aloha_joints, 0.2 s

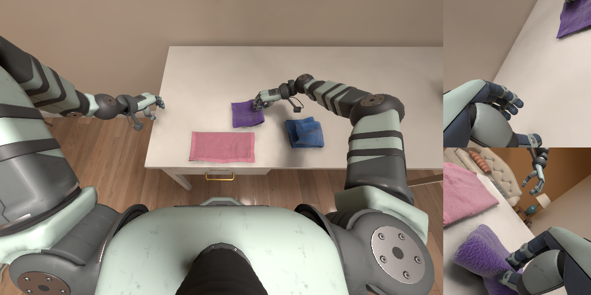R joints 89 33 45 55 -16 -61 -100, 568 -164 859, 0 35 -94, -1 94 35, 5, tips 13 25 104, 19 42 106, 5 43 107, -11 39 103. L joints 136 16 -21 117 -41 12 -53, 497 251 931, 14 -8 -99, -86 49 -16, 41, tips 12 -13 105, 17 -66 105, 3 -66 105, -11 -66 103. Torso joints 737. Base. Head 0 66. Camera 115 0 1447, 40 0 -91, 0 -100 0
[2.367, 0.279, -0.372, 2.051, -0.724, 0.212, -0.932, 0.50, 0.012, -0.013, 0.105, 0.017, -0.066, 0.105, 0.003, -0.066, 0.105, -0.011, -0.066, 0.103, 1.546, 0.570, 0.781, 0.956, -0.272, -1.068, -1.754, 0.07, 0.013, 0.025, 0.104, 0.019, 0.042, 0.106, 0.005, 0.043, 0.107, -0.011, 0.039, 0.103, 0.737, 0.000, 0.000, 0.000, -0.001, 1.150]

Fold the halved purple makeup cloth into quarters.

[2.367, 0.279, -0.372, 2.051, -0.724, 0.212, -0.932, 0.50, 0.013, -0.013, 0.105, 0.017, -0.067, 0.105, 0.003, -0.067, 0.105, -0.011, -0.066, 0.103, 1.445, 0.578, 0.857, 0.833, -0.308, -1.163, -1.764, 0.00, 0.017, 0.060, 0.087, 0.015, 0.020, 0.093, 0.004, 0.030, 0.099, -0.010, 0.038, 0.102, 0.737, 0.000, 0.000, 0.000, -0.001, 1.150]
